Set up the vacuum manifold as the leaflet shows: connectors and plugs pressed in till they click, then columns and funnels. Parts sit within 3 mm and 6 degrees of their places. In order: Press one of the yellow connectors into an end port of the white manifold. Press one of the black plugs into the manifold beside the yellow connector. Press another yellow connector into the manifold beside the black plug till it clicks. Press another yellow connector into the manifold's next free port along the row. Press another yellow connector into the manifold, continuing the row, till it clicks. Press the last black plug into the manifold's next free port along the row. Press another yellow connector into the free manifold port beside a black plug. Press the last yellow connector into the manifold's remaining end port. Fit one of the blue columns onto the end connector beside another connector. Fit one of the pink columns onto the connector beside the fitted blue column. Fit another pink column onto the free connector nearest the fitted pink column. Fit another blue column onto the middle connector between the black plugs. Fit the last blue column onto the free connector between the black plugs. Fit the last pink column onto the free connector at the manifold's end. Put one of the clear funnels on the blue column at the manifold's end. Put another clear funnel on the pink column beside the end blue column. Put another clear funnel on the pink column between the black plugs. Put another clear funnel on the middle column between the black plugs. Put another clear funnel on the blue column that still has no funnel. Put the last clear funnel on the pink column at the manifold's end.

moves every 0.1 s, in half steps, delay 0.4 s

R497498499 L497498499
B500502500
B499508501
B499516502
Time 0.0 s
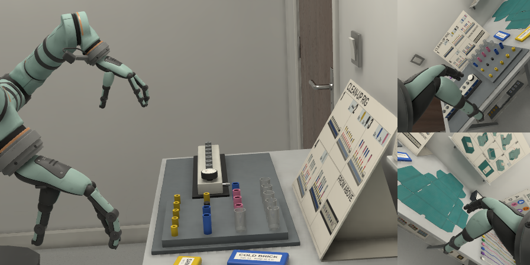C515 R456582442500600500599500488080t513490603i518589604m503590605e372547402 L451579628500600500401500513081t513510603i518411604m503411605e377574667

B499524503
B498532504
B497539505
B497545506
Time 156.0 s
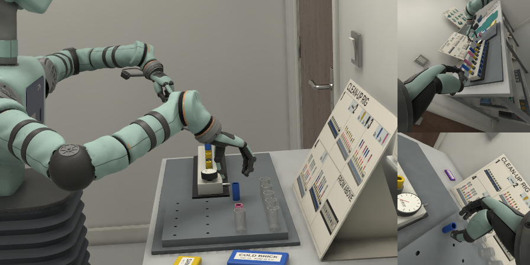C515 R513621609507600502595493530037t513514604i520564605m505564605e432594555 L472607737516597480438526574000t528435580i524408602m505466553e389577800

R497508499t500503500i500496500m500495500
R497502499t500504500i500496500m500495500
Ri500496500m500495500
Rt500504500i500496500m500495500
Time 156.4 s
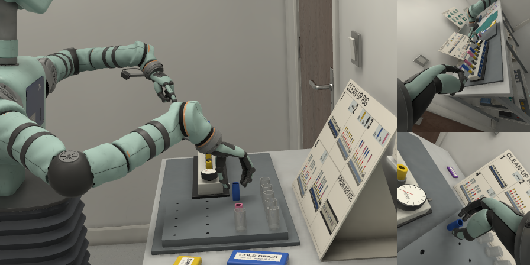C515 R513627609507600502595493530026t513520604i520559605m506558605e431597555 L472607737516597480438526574000t528435580i524408602m505466553e389577800

R499496498t500504500i500495500m500495500
R499492498t500504500i500495500m500494500
R497482499t500499500i500495500m500499499
R496472502t500504499i499499500m500498499
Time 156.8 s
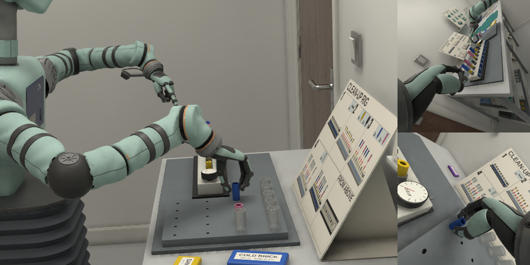C515 R513628609507600502595493530016t513523604i520554605m506552605e431597555 L472607737516597480438526574000t528435580i524408602m505466553e389577800

R494460512t500509498i499499499m499497498
R491450527
R482450551t500508498i499497499
R477456571m500496499
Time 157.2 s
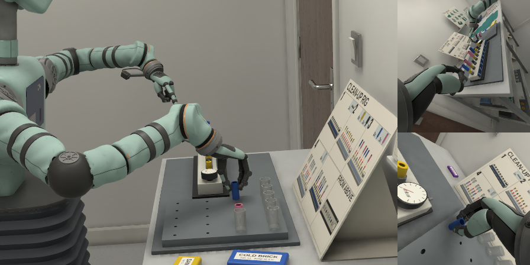C515 R513627609507600502595493530012t513524605i521549606m506548606e431597555 L472607737516597480438526574000t528435580i524408602m505466553e389577800

R475462581
R473466582t500507498i499495498m500495498
R472468585t500508498
R472472585
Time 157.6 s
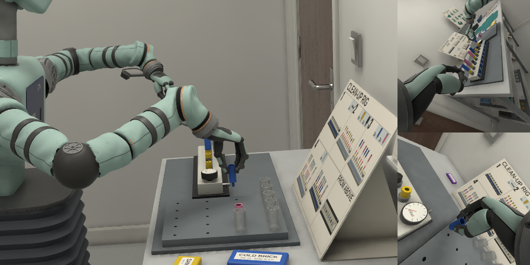C515 R511617616507600502595493530010t513526605i520551605m505548605e435592557 L472607736516597480438526574000t528435580i524408602m505466553e389577800

R472476580t501509498
R474480575
R478486564
R481492549
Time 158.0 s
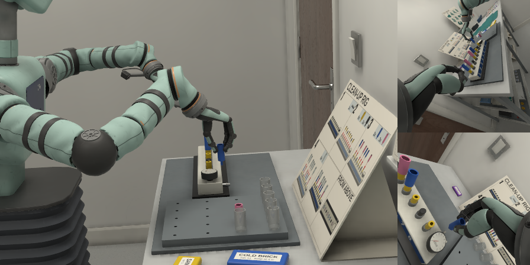C515 R506610635507600502595493530010t513526605i520550605m505547606e443589565 L472607737516597480438526574000t528435580i524408602m505466553e389577800

R486496536
R490502525
R494504512
R496504502
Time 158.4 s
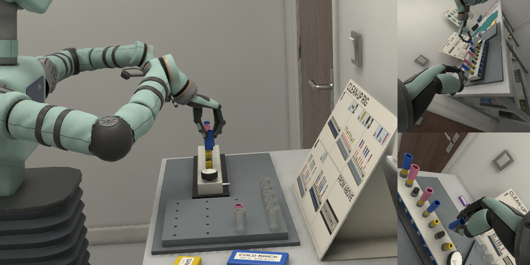C515 R501607652507600502595493530010t513526605i520550605m505547606e450586577 L472607737516597480438526574000t528435580i524408602m505466553e389577800

hold
hold
hold
Rt499509497
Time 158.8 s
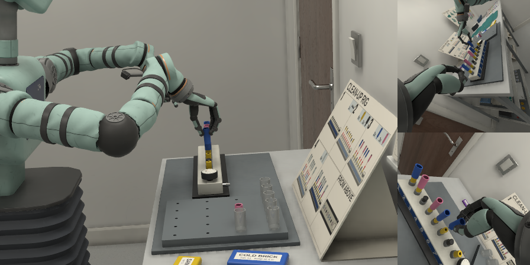C515 R499607658507600502595493530010t513526605i520550605m505547606e452585581 L472607737516597480438526574000t528435580i524408602m505466553e389577800

hold
R498498496
hold
hold
hold
